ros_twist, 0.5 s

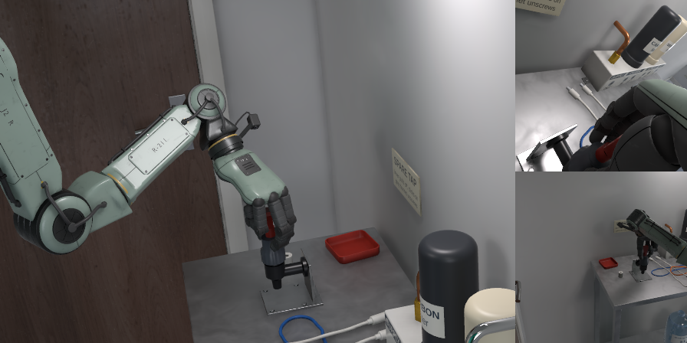R 483 175 139, 1 0 -100, 57 -82 1, 30, tips 19 32 149, 31 80 151, 8 81 151, -14 48 80. Camera 467 -1144 821, 1 92 -39, 99 -6 -12

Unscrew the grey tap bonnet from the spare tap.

twist: {linear: {x: 0.001, y: 0.000, z: 0.001}, angular: {x: -0.01, y: 0.00, z: 0.03}}
gripper: {position: 0.011}
thumb: {thumb_x: 0.002, thumb_y: 0.027, thumb_z: -0.008}
index: {index_x: -0.001, index_y: -0.014, index_z: -0.005}
middle: {middle_x: 0.000, middle_y: -0.013, middle_z: -0.006}
ring: {ring_x: 0.000, ring_y: 0.000, ring_z: -0.005}
